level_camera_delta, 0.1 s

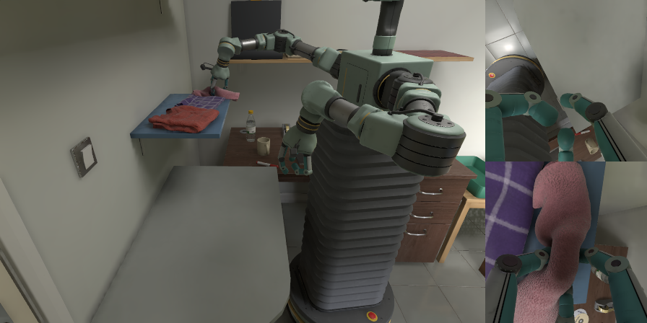R -149 377 1465, -30 92 24, 42 -9 90, 26, tips 0 -24 147, 17 10 147, -17 10 147. L 125 428 727, -27 95 14, -96 -25 -14, 10, tips 0 0 146, 16 -10 108, -17 -10 108. Base. Camera 1543, -1 48 88, 100 2 0

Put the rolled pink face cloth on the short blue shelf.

R495502502499506501499t500501500i500499500m500500500 L500500500500500500501t500501501i500500500m501500501 B500500500
